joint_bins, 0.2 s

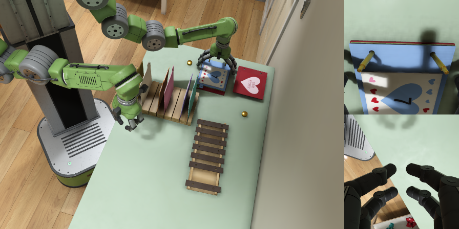R joints -40 20 81 10 64 -151 83, 462 132 228, -5 -2 -100, 94 35 -6, 12, tips 19 -14 147, 18 14 147, -18 14 146, -18 -14 146. L joints 69 21 25 55 44 -125 -161, 270 679 15, 0 0 -100, 72 70 0, 126, tips 19 87 139, 18 -85 140, -18 -85 139, -18 86 139. Torso joints 688. Base. Camera 1005 -65 1219, -43 30 -85, 50 87 6

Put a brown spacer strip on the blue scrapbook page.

128 128 128 128 128 128 128 24 128 128 128 128 128 128 128 128 128 128 128 128 128 128 128 128 128 128 128 255 128 128 128 128 128 128 128 128 128 128 128 128 128 128 128 128
